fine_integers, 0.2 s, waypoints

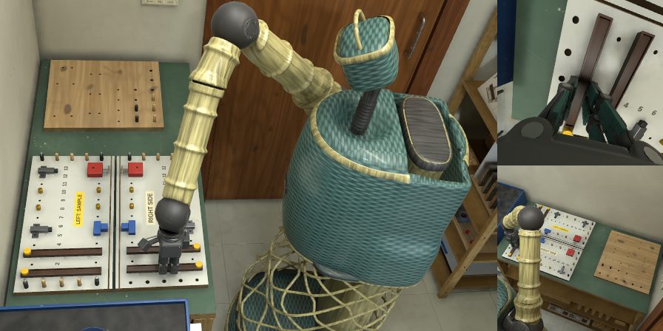R 516 247 44, 1 -1 -100, 15 -99 1, 19. Base. Camera 479 1203 1472, -9 -69 -72, -99 -1 14
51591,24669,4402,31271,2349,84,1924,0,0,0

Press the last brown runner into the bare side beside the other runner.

51614,24661,4126,31270,2352,78,0,5,0,-2
